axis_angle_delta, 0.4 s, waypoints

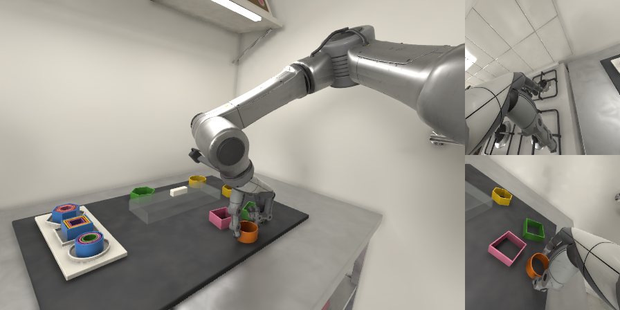R 386 -486 38, 0 0 -100, -50 -86 0, 31, tips 13 18 134, 16 84 135, 7 47 80, -11 43 71. L 674 0 254, 0 0 -100, -100 0 0, 104, tips 9 10 133, 25 -112 135, 7 -113 135, -11 -113 131. Base. Camera 291 8 320, 27 -93 -23, -95 -30 9

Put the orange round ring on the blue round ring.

right position: 0.1 0.1 1.0; rotation: 0.46 0.88 -0.05 0.1; gripper: 1.5; thumb: 0.0 0.7 -0.1; index: 0.1 -0.9 -0.1; middle: 0.0 0.0 -0.3; ring: 0.0 0.0 -0.2
left position: 0.0 0.0 0.0
base: 0.0 0.0 0.0
